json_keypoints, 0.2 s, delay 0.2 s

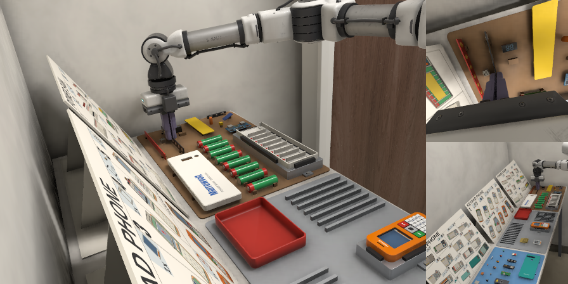R 804 -328 23, 0 1 -100, -91 -42 0, 3. Base. Camera 670 556 405, 3 -90 -43, -99 2 -10
{"arm": {"points": [803.9, -328.7, 142.9, 814.1, -323.0, 22.9, 793.5, -332.5, 22.9]}, "base": [0.0, 0.0, 0.000]}

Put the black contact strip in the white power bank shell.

{"arm": {"points": [802.0, -328.0, 159.4, 810.9, -322.9, 39.5, 792.7, -331.3, 39.4]}, "base": [0.0, 0.1, 0.000]}
